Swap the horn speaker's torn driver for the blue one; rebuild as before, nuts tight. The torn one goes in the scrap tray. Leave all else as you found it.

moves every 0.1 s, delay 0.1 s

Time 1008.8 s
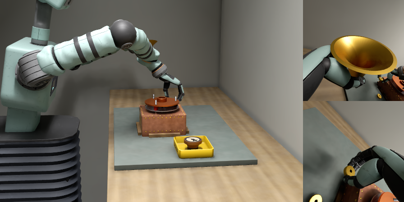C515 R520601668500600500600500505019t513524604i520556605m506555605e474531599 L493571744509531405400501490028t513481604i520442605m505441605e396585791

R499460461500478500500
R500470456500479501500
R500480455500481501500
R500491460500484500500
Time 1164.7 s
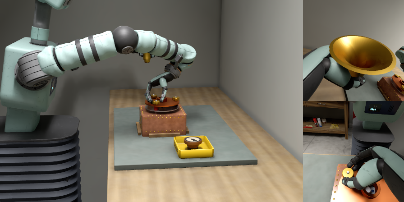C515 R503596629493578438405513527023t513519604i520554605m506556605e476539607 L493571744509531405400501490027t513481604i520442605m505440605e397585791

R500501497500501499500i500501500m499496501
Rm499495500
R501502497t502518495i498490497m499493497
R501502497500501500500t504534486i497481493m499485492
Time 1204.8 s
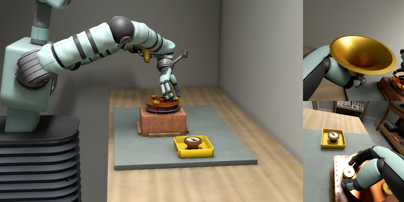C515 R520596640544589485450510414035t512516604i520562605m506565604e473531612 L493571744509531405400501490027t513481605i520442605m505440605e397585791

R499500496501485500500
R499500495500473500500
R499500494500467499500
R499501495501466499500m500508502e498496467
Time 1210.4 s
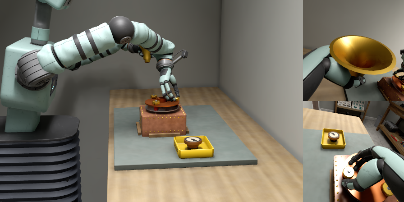C515 R520596640544589486451510413034t513515605i521563606m505560603e473531611 L493571744509531405400500490027t513481605i520442605m505440605e397585791

Rm502513503
hold
R500500497m501509503
R500500497m500509503
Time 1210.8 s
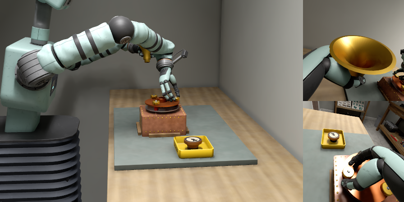C515 R520596640544589485451510414035t512516604i520562606m506565605e473531611 L493572744509531405400500490027t513481605i520442605m505440605e397585791

Rm500508503
hold
R499500497500498498500m499508503
R498501496498487489500m499508503
R498501495496475482500m499507503
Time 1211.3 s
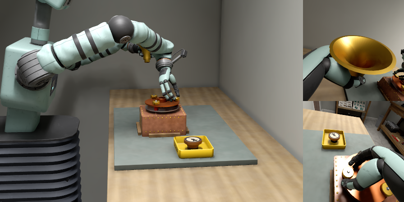C515 R520595640551585488459512410035t512516604i520562606m506565606e472530609 L493572744509531405400500490027t513481605i520442605m505440605e397585791

R498501495498468487500
R499502495500466495500e498496465
R501502495501466499500m499504501
R502502496501468500500
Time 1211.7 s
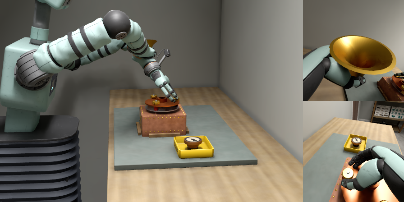C515 R520595640560578516509513401035t512516604i520562606m506566607e471526594 L492571744509531405400501490027t513481605i520442605m505440605e397585791

R501503497501480500500m499503501
R500504499t500503500i500496500m500498500
R501504500t500505500i500494500m500494500
R501504500i500494500
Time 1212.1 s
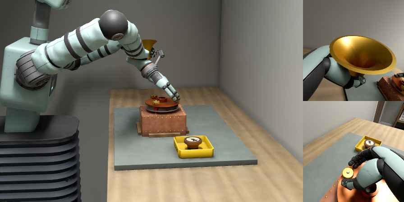C515 R520595639557578526526513404030t512518604i520559606m506564605e470526589 L493571744509531405400501490027t513481605i520442605m505440605e397585791

Rt500504500i500494500m499494500
R500503500501501500500t500504500i500494500m499495500
Rt500504500i500498500m499495500
R499502500500501501500t500499500m499495500
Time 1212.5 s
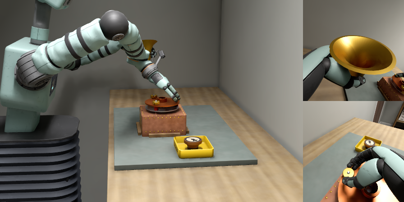C515 R520596639557578526525514404022t512522605i521555606m507558605e470526589 L493571744509531405400501490027t513481605i520442605m505440605e397585791

Rm499495500
R500502500501501500500m499496500
R499502500501501500500t501511497i499492498m499497499
Rt503529489i497484494m499489495
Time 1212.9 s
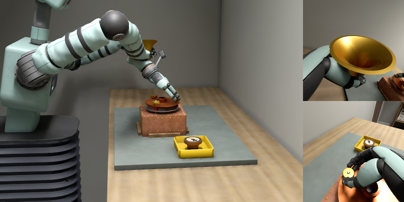C515 R520596639558578525523514404021t512521604i520554606m506555605e470526589 L493571744509531405400501490027t513481605i520442605m505440605e397585791

Rt506542478i496477490m498482491
R499501500501501500500t506544474i496475488m498479489
Rt505541475i495475488
R499503500500502501500t505537476i495480490
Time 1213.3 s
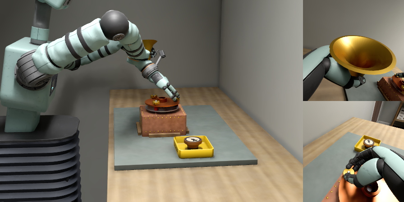C515 R520595639558577525522514404011t513529603i521549604m504556605e470526589 L493571744509531405400501490027t513481605i520442605m505440605e397585791

R498503500500506501500
R498503500500510501500
R497504500500511501500
R497504500500512501500
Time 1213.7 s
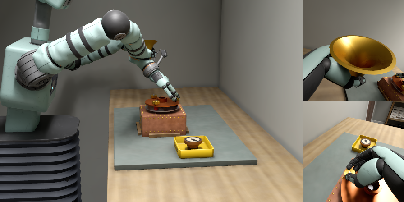C515 R521595640561577518511514402011t511530602i520550605m504557605e471526594 L493572744509531405400500490027t513481605i520442605m505440605e397585791

R497504499500512501500
R497504499500512501500 Lt500487497i499505499
R497504499500512501500
R497504499500512501500
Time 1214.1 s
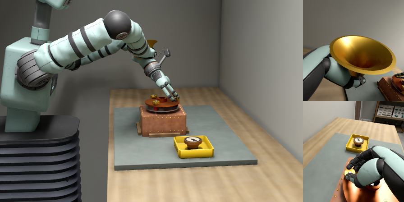C515 R521595640563577508495514401011t511530602i520550605m504557605e471527599 L493572744509531405400500490027t513481605i520442606m505440605e397585791

R497504499500513501500
R497504499500513501500
R497504499500512501500
R497504499500512501500
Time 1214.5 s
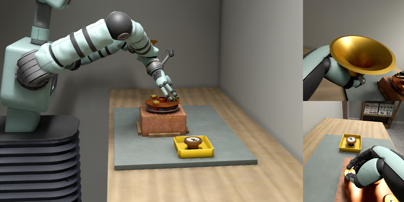C515 R521595640563577497478514403010t511531602i520550605m504557605e472528604 L493572744509531405400500490027t513481605i520442606m505440605e397585791

R497504499500513501500
R497504500500513501500
R497504499500513501500
R497504499500512501500
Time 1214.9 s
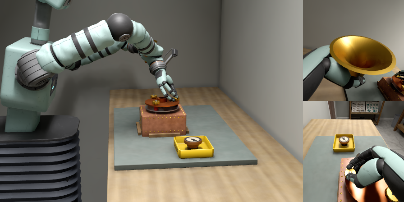C515 R521595640562578487462515409010t510531602i520550605m504557606e472529609 L493571744509531405400500490027t513481605i520442606m505440605e397585791

R496504499500508501500
hold
hold
R496504498499502501500t508532481i497481490m500479489
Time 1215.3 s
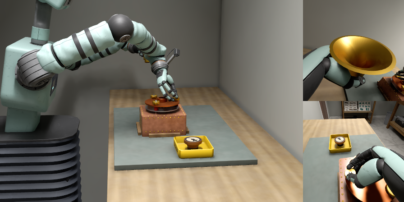C515 R521595640561578484457515411010t510531602i520550605m504557606e472530610 L493571744509531405400500490027t513481605i520442606m505440605e397585791

Rt505516493i499493496m501488494
R496503499t503494501i500507500m502500499
R497502498t502486502i501512500m504507501
R498500497t500484502i499513500m503508501
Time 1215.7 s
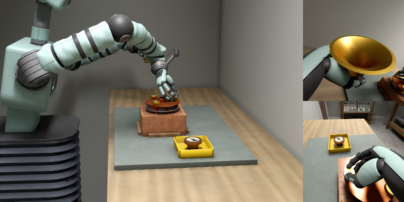C515 R520595640561578483456515411013t514529602i521552604m503556604e472530611 L493572744509531405400500490027t513481605i520442606m505440605e397585791

R498499497t499483502i499514501m503509501
R498497497t499492501i498514502m503509502
R498495497t500499500i499505501m503510502
R497493497t500502500i500498500m504511502
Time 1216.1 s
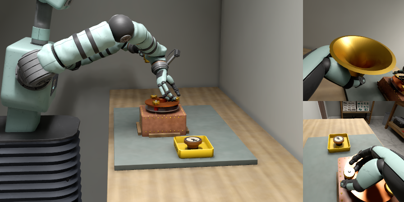C515 R520595641560578483456515411036t512514604i519566605m503557604e472530611 L493572744509531405400500490027t513481605i520442606m505440605e397585791

R497492496t500503500m504512502
R497490496i500497500m505512502
R497489495m505512501
R497490495i500499500m506512501
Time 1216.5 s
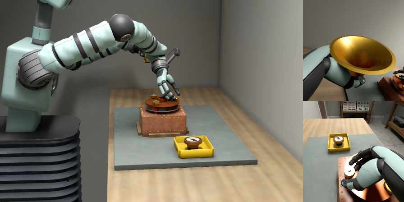C515 R521594641560579484456515412033t513516604i520563605m503560605e472529610 L493572744509531405400500490027t513481605i520442606m505440605e396585791

hold
Rm507512501
hold
Rt500497500i500502500m508515500
R497494496t500491500i500509500m509521499
R497495497499500500500t500492500i500510500m510523498
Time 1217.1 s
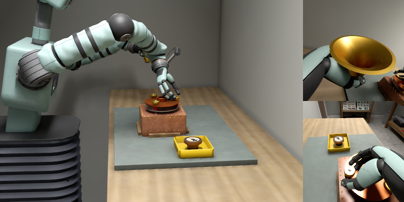C515 R521594641560579484456516412035t513515604i520564605m504562605e472529610 L493572744509531405400500490027t513481605i520442606m505440605e396585791

R496496497i500506500m511524498
Ri500501500m512524498
R495495495498500499500m512525498 Lm500507498
R495494494i500499500m512526498
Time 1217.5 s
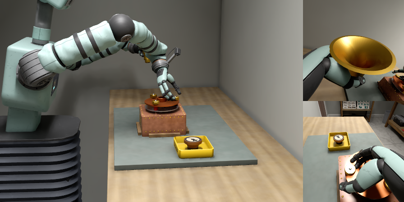C515 R521595642559579485456517412047t513509604i520572605m505564604e472529610 L493572744509531405400500490027t513481605i520442606m505440605e396585791

R494491494m512527498
R493489494m511528498
R493487494m511528498
R494487495m511528497
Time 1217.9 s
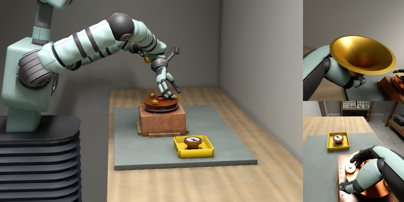C515 R519593642559579486456517412048t513508604i520571605m506567604e472528609 L493572744509531405400500490027t513481605i520442606m505440605e396585791

R494487495m511527497
R494486495i500498500m511527497
Rm500502500
Rm492482503
